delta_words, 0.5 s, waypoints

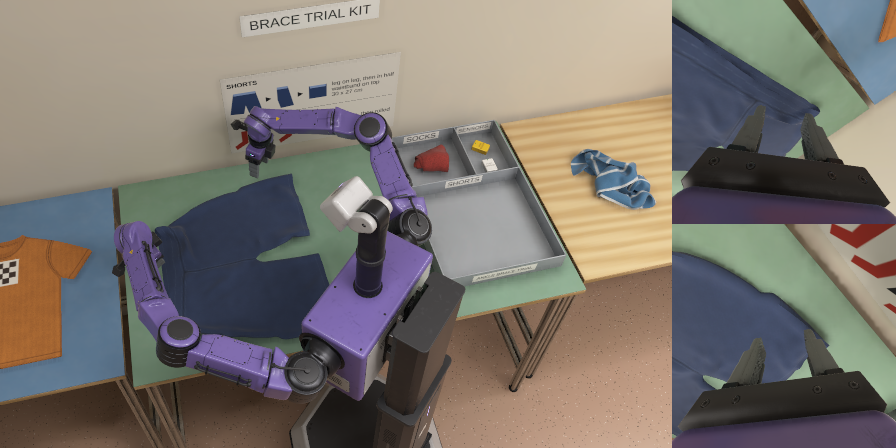R -222 1646 1459, -10 99 6, 39 -2 92, 55. L -495 1632 1113, -1 92 38, -67 -29 69, 51. Base. Camera 1770, 1 80 60, 100 -1 0

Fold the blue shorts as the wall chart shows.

R right 56 down 33 away 36 tipnear 1 ccw 36 tipright 6 L right 7 down 6 away 65 tipnear 3 cw 19 tipleft 18 open 3 B500500500
